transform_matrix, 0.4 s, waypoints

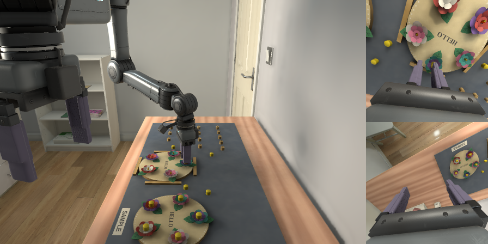R 326 -430 374, 0 0 -100, 0 100 0, 94. L 345 114 67, 0 0 -100, -51 86 0, 25. Base. Camera 580 -662 530, -28 89 -37, 96 29 -1
right matrix: -1.000 0.001 0.000 0.326 0.001 1.000 0.000 -0.430 0.000 0.000 -1.000 0.374; gripper: 0.094
left matrix: -0.860 -0.509 0.004 0.345 -0.509 0.860 0.002 0.114 -0.005 0.000 -1.000 0.067; gripper: 0.025
base: 0.000 0.000 0.000

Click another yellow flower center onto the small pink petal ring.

right matrix: -1.000 0.000 0.000 0.325 0.000 1.000 0.000 -0.430 0.000 0.000 -1.000 0.374
left matrix: -0.996 -0.095 -0.004 0.378 -0.095 0.996 -0.002 0.003 0.004 -0.002 -1.000 0.060
